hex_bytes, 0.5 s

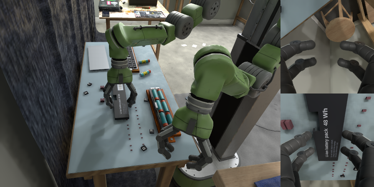R -46 501 547, 4 97 -22, 99 0 16, 56, tips 18 -37 147, 18 36 147, -18 36 147, -18 -35 147. L 130 435 264, -17 92 -35, 90 0 -44, 40, tips 18 28 131, 18 -28 131, -18 -28 131, -18 28 130. Base. Camera 522, 4 63 77, 100 -7 0

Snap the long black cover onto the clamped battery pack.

8078078197F880580DBD180092879980065274C800666762800990766800800800800800800AD5800800800800800800800800800800800800800800800
